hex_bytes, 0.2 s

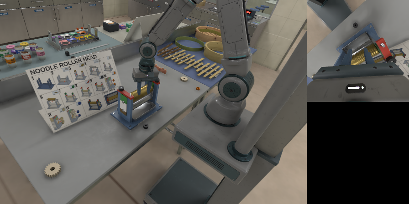R 18 536 734, 0 100 0, -95 0 -32, 36. Base. Camera 717, 8 63 77, 99 -12 0

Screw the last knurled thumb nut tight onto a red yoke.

91F7DD87F80280644EAC1800800800
